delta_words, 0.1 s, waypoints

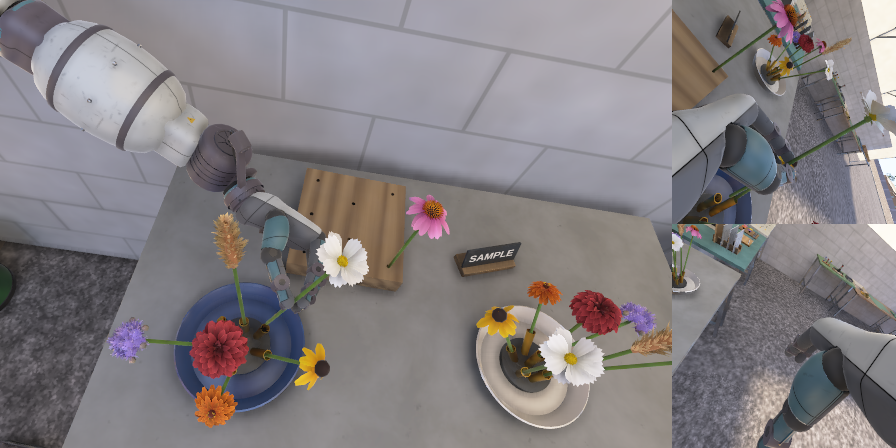R -148 296 -277, 0 100 0, 95 0 -31, 119, tips 21 -14 152, 30 130 154, 6 130 155. L 15 519 189, 9 6 -99, -91 -39 -11, 2, tips 22 -44 153, 30 -65 154, 6 -67 154. Base. Camera 1567, 12 85 52, 99 -14 0

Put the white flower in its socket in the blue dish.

R right 0 L left 5 down 25 tipaway 0 close 1t501494498i500504498m500502499 B500500500
